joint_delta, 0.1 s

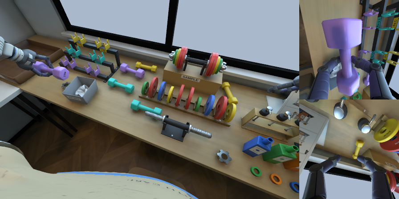R joints 106 35 -123 53 -51 23 8, 599 -396 200, 39 14 -91, -34 94 0, 41, tips 0 -29 146, 0 29 147. L joints 104 72 -120 45 -50 26 -105, 442 696 171, 50 -1 -86, 86 0 50, 13, tips 0 10 142, 0 -20 149. Torso joints 535. Base. Head 18 52. Camera 88 22 597, 59 19 -79, 30 -95 0

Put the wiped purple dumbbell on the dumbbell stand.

R498497499496500501500501t500499500i500500500 L508495495492489504495487t500477486i500548467 B526528491
